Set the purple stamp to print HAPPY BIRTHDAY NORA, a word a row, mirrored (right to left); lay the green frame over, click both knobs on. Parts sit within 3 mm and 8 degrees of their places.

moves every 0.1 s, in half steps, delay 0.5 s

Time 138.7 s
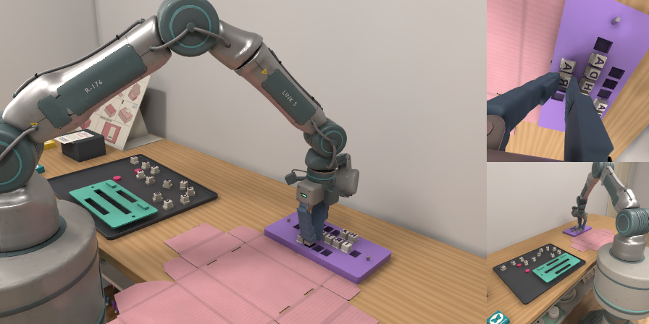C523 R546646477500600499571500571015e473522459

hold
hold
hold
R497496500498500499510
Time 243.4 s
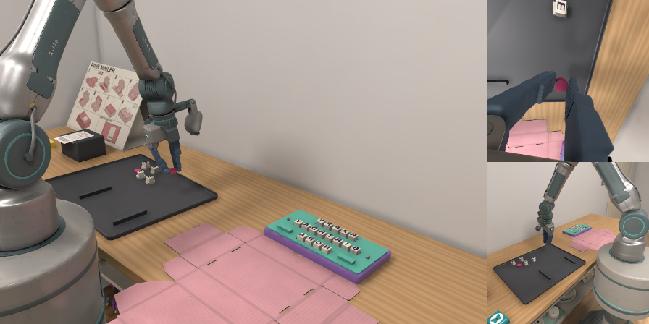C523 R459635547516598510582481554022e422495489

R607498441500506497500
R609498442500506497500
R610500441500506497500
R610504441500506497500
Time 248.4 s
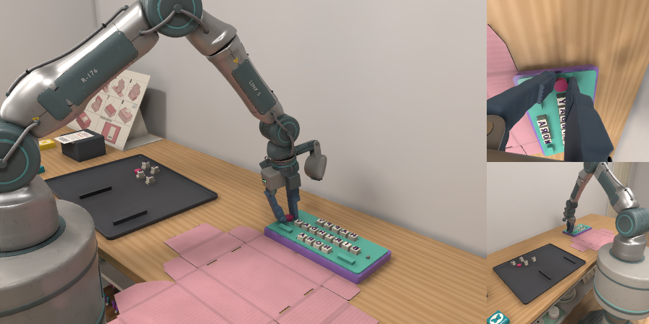C523 R536648506520598508589479541021e464516473

R496518499
R496508499
R496502499
R496494499
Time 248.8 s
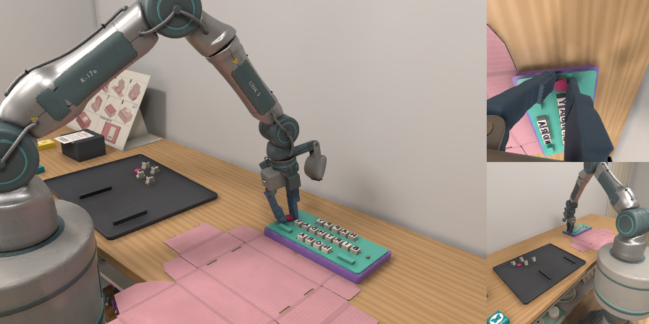C523 R536648506520598507589479541021e464516473

R496492499
R496490499
hold
hold
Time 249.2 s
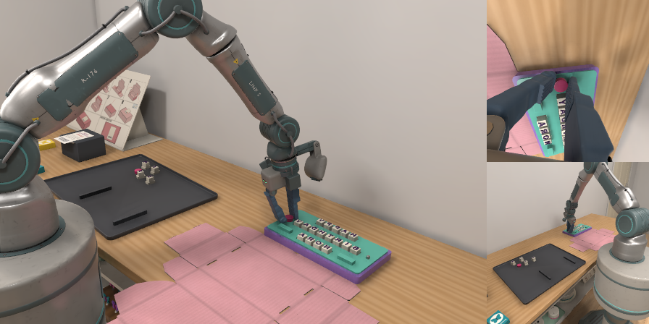C523 R536648506520598508589479541022e464516473

hold
R497494500
R497498500500500500510
R497498500500500500505
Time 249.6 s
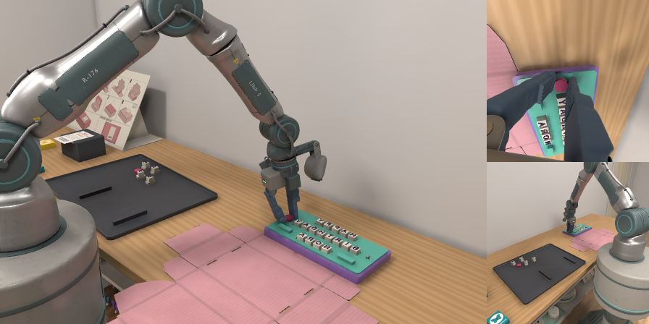C523 R536648506520598508589479541022e463515473

hold
hold
R498500499
hold
hold
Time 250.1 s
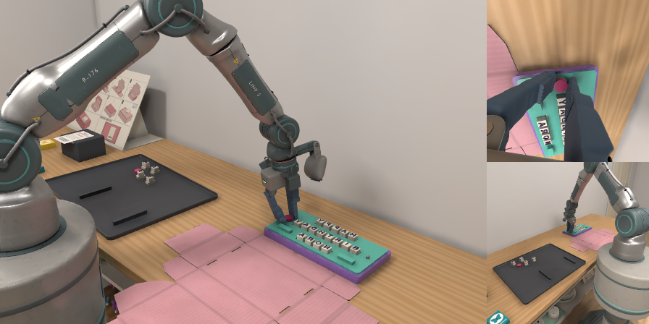C523 R536648506519598508589479541022e464515473

hold
hold
hold
R497494500
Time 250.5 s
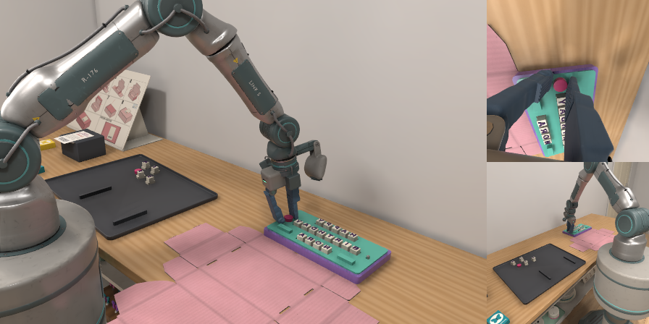C523 R536648506519598508589479541027e464515473

R499490502
R500480500
R496470502500500500503
R478458514
R454454531
R427460551
R406474564
R396484571
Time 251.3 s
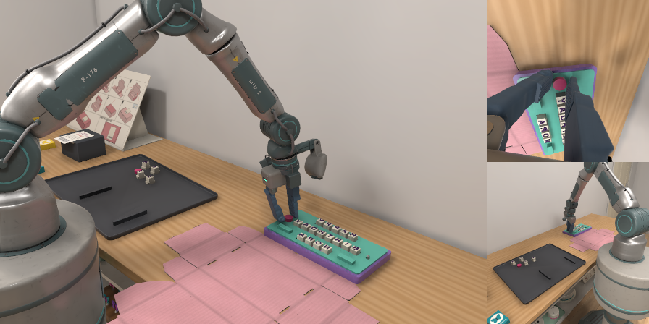C523 R536645506519598508589479541027e462513472

R395490573
R395496573499498502500
R396498571
R396498571
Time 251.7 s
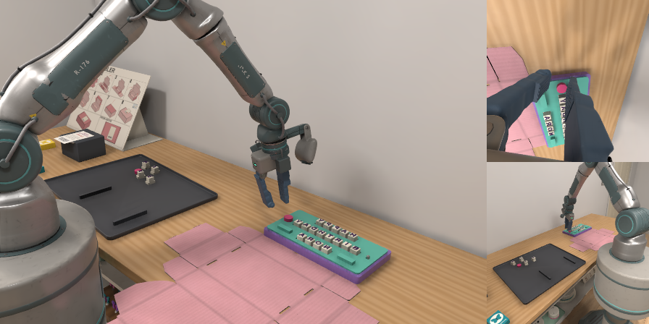C523 R524637514519598509589479541030e452505476

R396498571500498503500
R396498571
R398498572
R396498571
